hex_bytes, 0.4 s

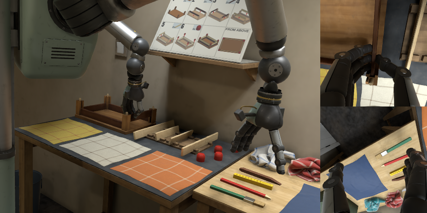R 290 312 825, 0 100 0, -47 0 88, 126, tips 0 -75 145, 23 74 147, 0 74 147, -23 74 147. L -84 399 1443, 1 97 25, 79 15 -60, 3, tips 0 11 144, 23 -10 146, 0 -10 146, -23 -9 146. Base. Camera 480, 2 24 97, 100 -9 0

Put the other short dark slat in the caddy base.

8008008008008008000008008008008008008008008008008008008007E8810881800800800FF3800800800800800800800800800800800800800800800
